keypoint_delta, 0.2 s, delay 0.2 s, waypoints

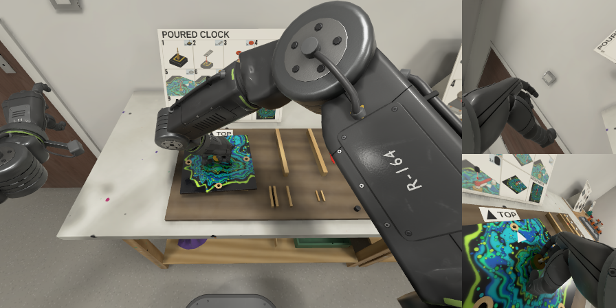R -37 455 356, 1 100 0, 88 -1 48, 19, tips 14 17 91, 14 61 91, 5 36 61, -8 34 54, -18 33 48. L -404 283 375, -28 57 77, 20 82 -54, 45, tips 13 0 102, 13 -79 103, 5 -37 62, -8 -34 55, -18 -33 51. Base. Head 0 50. Camera 498, 0 77 64, 100 0 0

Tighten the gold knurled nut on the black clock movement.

R500500501514500489487500507t500500500i499500500m500501501r500500500l500500501 L500500500498496503500503498t501499500i501500500m500500501r500500500l500500500 B500500500 E500500
